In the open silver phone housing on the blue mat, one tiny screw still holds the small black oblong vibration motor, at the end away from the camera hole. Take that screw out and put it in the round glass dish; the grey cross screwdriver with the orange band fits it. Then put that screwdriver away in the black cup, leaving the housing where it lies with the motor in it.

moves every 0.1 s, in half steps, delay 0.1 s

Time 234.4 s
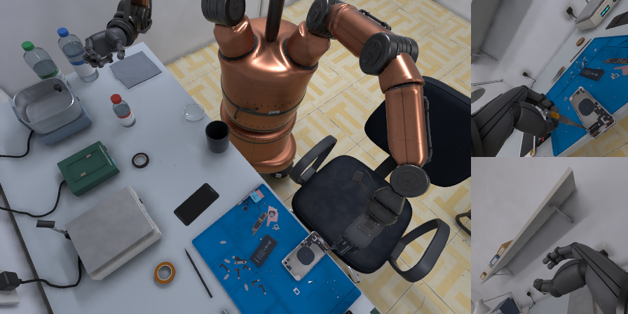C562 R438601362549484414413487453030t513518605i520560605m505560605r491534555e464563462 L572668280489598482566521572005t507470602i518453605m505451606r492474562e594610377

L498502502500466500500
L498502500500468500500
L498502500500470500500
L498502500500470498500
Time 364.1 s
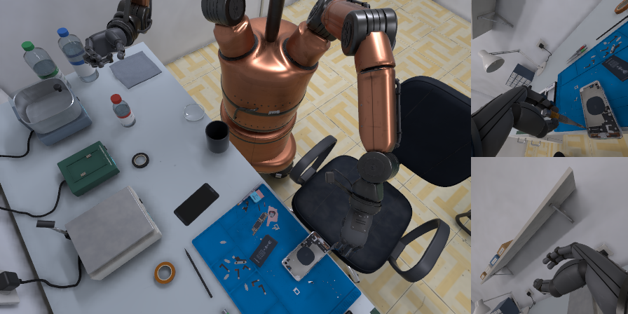C562 R438601362549484414413487453030t513518605i520560605m505560605r491534555e464563462 L571668280501598481529518594005t507470602i518453605m505451606r492474562e578598382

L498500500500474500500
L498500500500476500500
L500500500500478500500
L500500500500486500500
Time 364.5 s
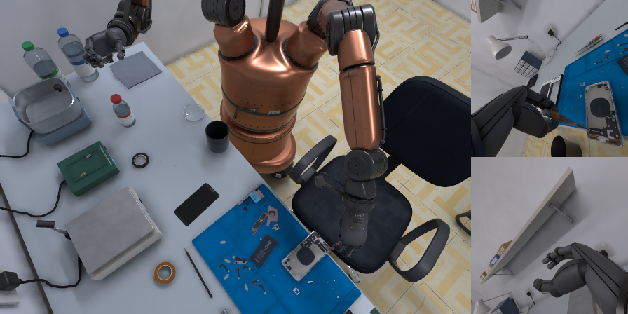C562 R438601362549484414413487453030t513518605i520560605m505560605r491534555e464563462 L571668280504598482511518598005t507470602i518453605m505451606r492474562e568598383

hold
hold
L500500500
L500500500500498498500
L500500500500488498500
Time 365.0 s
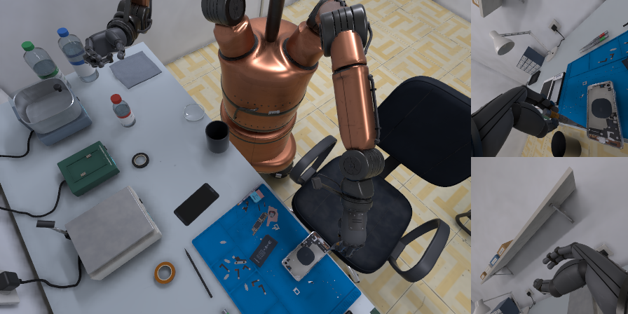C562 R438601362549484414413487453030t513518605i520560605m505560605r491534555e464563462 L571668280505598482506518598005t507470602i518453605m505451606r492474562e564599383

L498500500500480500500e448522505
L496500499500476500500
L498500500500474500500
L500500500500474500500
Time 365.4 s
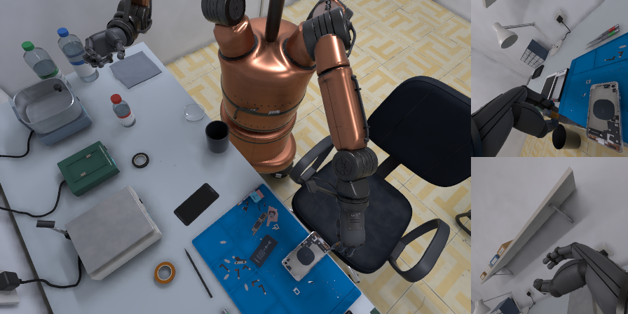C562 R437601362549484414413487453030t513518605i520560605m505560605r491534555e464563462 L571668280508598483494518598005t507470602i518453605m505451606r492474562e555603384

L500500500500474500500
L498500500500472500500
L498500500498470500500
L500500500498470500500
